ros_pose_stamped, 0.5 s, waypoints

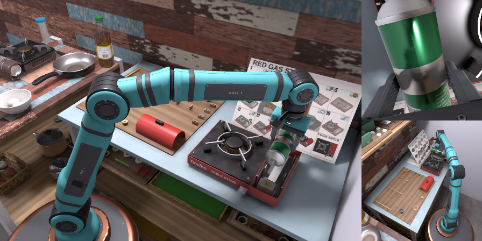R 642 -539 138, 0 0 -100, -18 98 0, 64. Camera -112 -799 830, 55 54 -64, 70 -71 0
pose: {position: {x: 0.6416, y: -0.5393, z: 0.1379}, orientation: {x: -0.090, y: 0.996, z: -0.002, w: 0.000}}
gripper: {position: 0.0635}

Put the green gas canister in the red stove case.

pose: {position: {x: 0.6443, y: -0.5479, z: 0.0959}, orientation: {x: -0.086, y: 0.996, z: -0.001, w: 0.001}}
gripper: {position: 0.0577}
